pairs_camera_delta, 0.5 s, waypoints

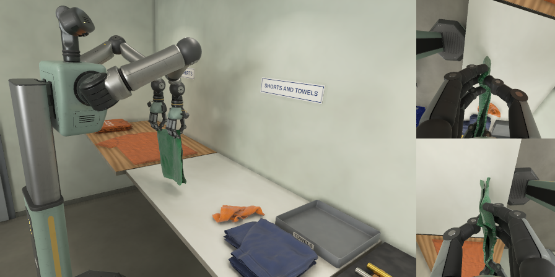R -158 -18 1373, -4 96 29, -73 17 -66, 3, tips 0 -7 142, 23 4 145, 0 14 147, -23 8 145. L -273 -61 1491, -4 95 31, 74 -18 65, 3, tips 0 7 143, 23 -5 145, 0 -14 147, -23 -4 144. Base. Camera 722, 5 -95 -30

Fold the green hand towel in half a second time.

R: position x=+1 y=+0 z=+3 rotation rx=-0.1 ry=+0.0 rz=+0.1 grip=-3 thumb thumb_x=+0 thumb_y=+7 thumb_z=-3 index index_x=+0 index_y=-1 index_z=-1 middle middle_x=+0 middle_y=-9 middle_z=-3 ring ring_x=+0 ring_y=-3 ring_z=-1 | L: position x=+1 y=+0 z=+3 rotation rx=-0.1 ry=+0.0 rz=+0.1 grip=-3 thumb thumb_x=+0 thumb_y=-8 thumb_z=-4 index index_x=+0 index_y=+1 index_z=-1 middle middle_x=+0 middle_y=+10 middle_z=-4 ring ring_x=+0 ring_y=+1 ring_z=+0 | base forward=-69 left=+43 turn_left=-7.3
